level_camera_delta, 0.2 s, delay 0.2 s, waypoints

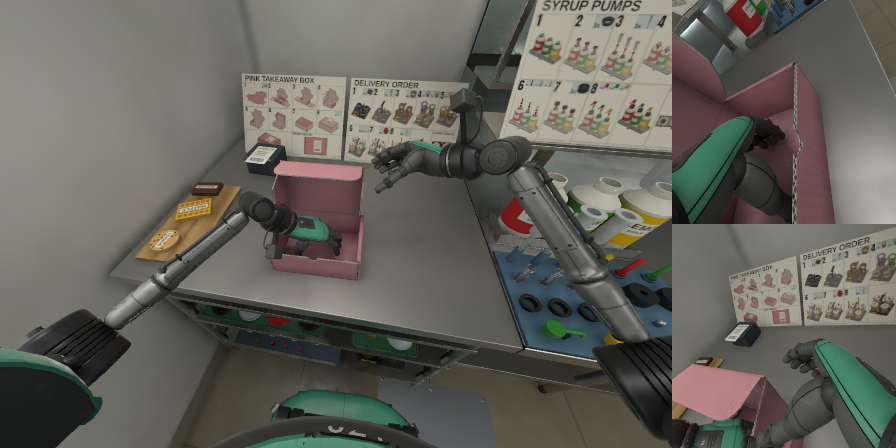R 93 283 415, -81 58 3, 8 6 100, 92, tips 15 -8 124, 21 99 125, 4 99 125, -13 99 121, -27 95 107. L -52 492 345, 1 100 2, -96 2 -28, 90, tips 15 6 124, 21 -99 125, 4 -100 125, -12 -100 122, -28 -100 105. Base. Head 7 42. Camera 508, 0 73 68, 100 1 0

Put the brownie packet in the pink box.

R525483492499500500498t500502500i500500500m500500500r500500501l499505497 L500514499498500502486t499493501i500500500m499496501r500500500l500500500 B500500500 E502499
